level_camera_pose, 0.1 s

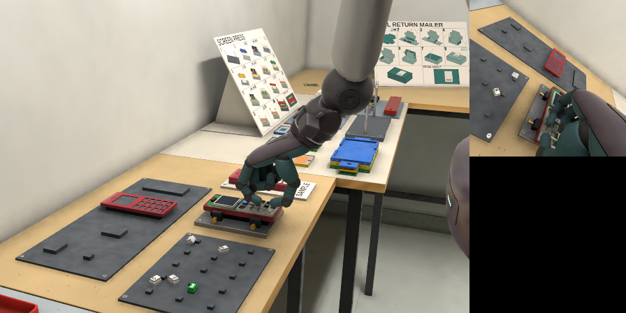R 56 346 775, -2 100 -3, -91 -1 40, 5, tips 18 32 107, 18 60 108, 7 44 66, -10 42 58, -22 41 53. Base. Camera 385, 0 31 95, 100 -1 0
R514586444498600497409499540005t500500500i500500500m500500500r500500500l500500500 B500500500

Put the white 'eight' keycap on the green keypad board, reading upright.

R505585433499600497401499515005t500501499i500501500m499500506r500499505l501499502
